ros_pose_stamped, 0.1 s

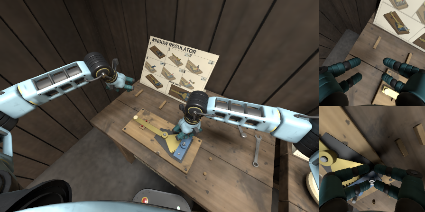R 402 -64 845, 0 0 -100, 49 -87 0, 7, tips 19 -12 109, 19 12 109, -19 11 108, -19 -11 107. L 560 268 946, 49 -4 -87, 6 -99 8, 40, tips 19 28 112, 19 -28 112, -19 -28 112, -19 28 112. Base. Camera 127 15 1370, 63 10 -77, 17 -99 0
right_pose: {position: {x: 0.4023, y: -0.0642, z: 0.8450}, orientation: {x: 0.967, y: 0.254, z: 0.002, w: 0.000}}
right_gripper: {position: 0.0074}
right_thumb: {thumb_x: 0.0186, thumb_y: -0.0118, thumb_z: 0.1094}
right_index: {index_x: 0.0186, index_y: 0.0119, index_z: 0.1092}
right_middle: {middle_x: -0.0186, middle_y: 0.0112, middle_z: 0.1084}
right_ring: {ring_x: -0.0186, ring_y: -0.0107, ring_z: 0.1070}
left_pose: {position: {x: 0.5604, y: 0.2678, z: 0.9458}, orientation: {x: 0.966, y: 0.039, z: 0.254, w: 0.032}}
left_gripper: {position: 0.0403}
left_thumb: {thumb_x: 0.0186, thumb_y: 0.0282, thumb_z: 0.1125}
left_index: {index_x: 0.0186, index_y: -0.0283, index_z: 0.1125}
left_middle: {middle_x: -0.0186, middle_y: -0.0281, middle_z: 0.1123}
left_ring: {ring_x: -0.0186, ring_y: 0.0283, ring_z: 0.1125}
base: {forward: 0.0000, left: 0.0000, turn_left: 0.000}

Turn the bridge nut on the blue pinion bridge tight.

right_pose: {position: {x: 0.4053, y: -0.0759, z: 0.8397}, orientation: {x: 0.999, y: -0.040, z: 0.001, w: 0.001}}
right_index: {index_x: 0.0186, index_y: 0.0120, index_z: 0.1093}
right_middle: {middle_x: -0.0186, middle_y: 0.0110, middle_z: 0.1092}
right_ring: {ring_x: -0.0186, ring_y: -0.0115, ring_z: 0.1092}
left_pose: {position: {x: 0.5611, y: 0.2675, z: 0.9453}, orientation: {x: 0.966, y: 0.039, z: 0.253, w: 0.031}}
left_gripper: {position: 0.0401}
left_thumb: {thumb_x: 0.0185, thumb_y: 0.0291, thumb_z: 0.1122}
left_index: {index_x: 0.0186, index_y: -0.0282, index_z: 0.1126}
left_middle: {middle_x: -0.0186, middle_y: -0.0286, middle_z: 0.1126}
left_ring: {ring_x: -0.0186, ring_y: 0.0285, ring_z: 0.1124}
base: {forward: 0.0001, left: -0.0001, turn_left: 0.001}
